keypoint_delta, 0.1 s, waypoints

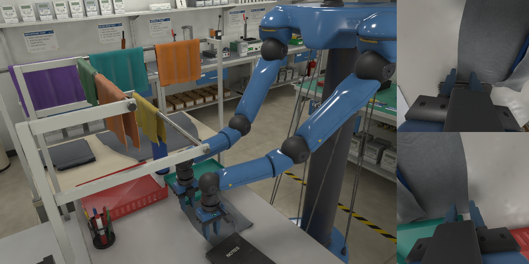R -86 803 928, 0 100 0, -86 0 -51, 31. L 7 802 773, 0 100 -1, 86 1 51, 33. Base. Camera 834, -2 45 89, 100 5 0

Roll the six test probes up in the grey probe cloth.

R500502500504500502496500498 L501500500498500500498500500 B500499500
